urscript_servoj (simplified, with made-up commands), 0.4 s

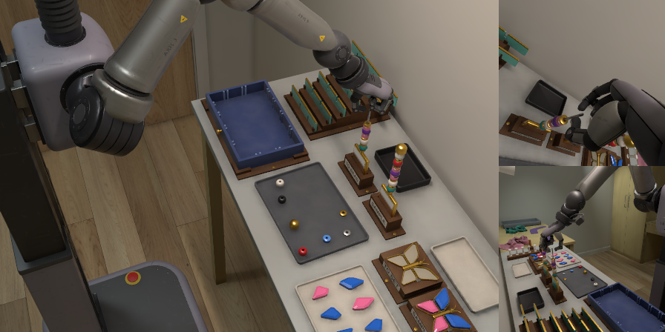R joints 141 -12 -8 97 -8 -10 33, 588 -167 200, 1 0 -100, 94 -34 1, 7, tips 14 24 90, 15 49 92, 6 37 53, -8 36 47. Torso joints 811. Base. Camera -2 -937 1088, 26 61 -75, 92 -39 0
servoj([2.4615, -0.2058, -0.1328, 1.6972, -0.1322, -0.1752, 0.5723])
rq_move(233)
set_thumb([0.014, 0.024, 0.090])
set_index([0.015, 0.049, 0.092])
set_middle([0.006, 0.037, 0.053])
set_ring([-0.008, 0.036, 0.047])
set_torso([0.811])
set_base([0.000, 0.000, 0.0000])

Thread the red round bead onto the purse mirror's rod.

servoj([2.5337, -0.1562, -0.1131, 1.7387, -0.1594, -0.1915, 0.5219])
rq_move(210)
set_thumb([0.014, 0.020, 0.090])
set_index([0.014, 0.058, 0.092])
set_middle([0.006, 0.036, 0.061])
set_ring([-0.008, 0.033, 0.054])
set_base([0.000, 0.000, 0.0001])
